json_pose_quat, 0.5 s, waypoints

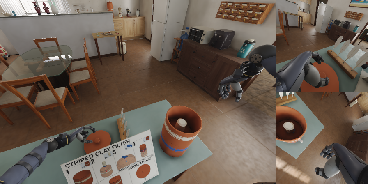R 421 -543 419, -38 -25 -89, 89 16 -43, 42, tips 16 18 124, 21 75 125, 4 75 125, -12 76 122, -28 78 109. L 547 199 99, -15 -75 -64, -98 20 0, 56, tips 15 -11 124, 24 -82 125, 6 -82 125, -10 -40 66, -21 -39 60. Base. Head -12 41. Camera 133 -18 800, 73 -16 -66, -21 -98 0
{"right": {"position": [0.421, -0.543, 0.419], "rotation": [0.073, -0.606, -0.759, 0.225], "gripper": 0.042, "thumb": [0.016, 0.018, 0.124], "index": [0.021, 0.075, 0.125], "middle": [0.004, 0.075, 0.125], "ring": [-0.012, 0.076, 0.122], "little": [-0.028, 0.078, 0.109]}, "left": {"position": [0.547, 0.199, 0.099], "rotation": [0.328, 0.572, -0.703, 0.267], "gripper": 0.056, "thumb": [0.015, -0.011, 0.124], "index": [0.024, -0.082, 0.125], "middle": [0.006, -0.082, 0.125], "ring": [-0.010, -0.040, 0.066], "little": [-0.021, -0.039, 0.060]}, "base": [0.000, 0.000, 0.000], "head": [-0.214, 0.719]}

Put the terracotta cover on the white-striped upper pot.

{"right": {"position": [0.422, -0.545, 0.419], "index": [0.020, 0.075, 0.125], "ring": [-0.013, 0.076, 0.121]}, "left": {"position": [0.550, 0.199, 0.099], "index": [0.024, -0.083, 0.125]}}
